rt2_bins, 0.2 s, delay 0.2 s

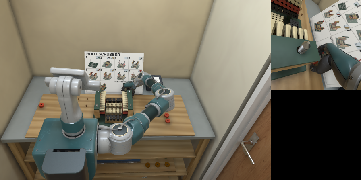R 663 -239 31, 0 0 -100, 57 82 0, 42, tips 15 19 124, 23 75 126, 7 75 126, -10 40 66, -21 39 60. Base. Camera -424 -153 996, 76 -9 -64, -6 -100 7

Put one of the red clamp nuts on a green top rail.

0 128 128 128 128 128 128 225 128 135 126 128 124 127 128 124 127 128 128 128 128 128 127 128 128 128
